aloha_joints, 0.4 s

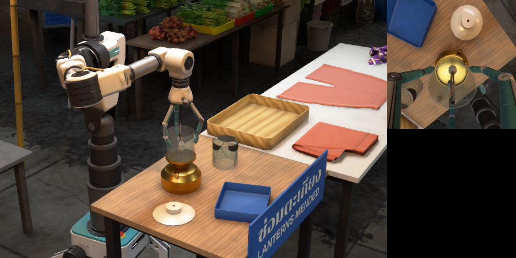R joints 106 53 -92 132 101 -91 -109, 451 -161 190, 0 0 -100, -99 -15 0, 96, tips 0 -53 199, 47 28 200, -47 28 199. Torso joints 326. Base. Camera 1296 -1847 1092, -39 82 -42, 90 43 0
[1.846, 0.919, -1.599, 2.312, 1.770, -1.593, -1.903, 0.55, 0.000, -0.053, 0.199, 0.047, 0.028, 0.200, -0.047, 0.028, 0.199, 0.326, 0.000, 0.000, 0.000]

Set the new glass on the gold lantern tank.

[1.887, 0.912, -1.561, 2.293, 1.835, -1.631, -1.906, 0.61, 0.000, -0.060, 0.199, 0.052, 0.031, 0.200, -0.053, 0.032, 0.199, 0.326, 0.000, 0.000, 0.000]
